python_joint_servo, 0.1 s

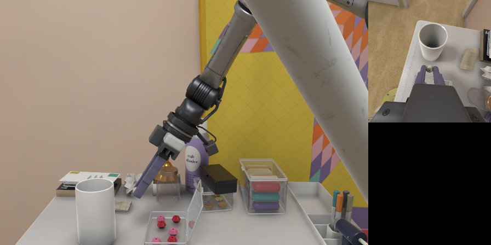R joints -2 26 31 87 62 31 -108, 514 124 112, 29 47 -83, 83 -55 -2, 18. Camera -128 531 425, 75 -62 -22, -63 -77 0
arm.servo_j([-0.028, 0.449, 0.541, 1.524, 1.084, 0.547, -1.881])
arm.gripper.move(0.018)

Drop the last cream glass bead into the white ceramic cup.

arm.servo_j([0.002, 0.400, 0.658, 1.463, 1.339, 0.641, -2.149])
arm.gripper.move(0.000)
